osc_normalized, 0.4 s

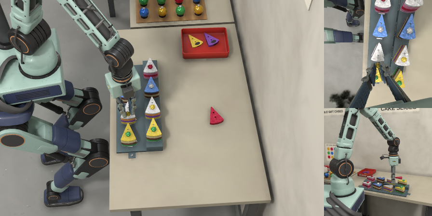R 301 -262 96, 0 -1 -100, 98 20 0, 15. Base. Camera 248 -1153 1365, 11 56 -82, 98 -21 -2

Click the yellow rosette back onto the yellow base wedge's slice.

[0.015, 0.136, -0.078, 0.000, 0.000, 0.000, 1.00, 0.000, 0.000, 0.000]
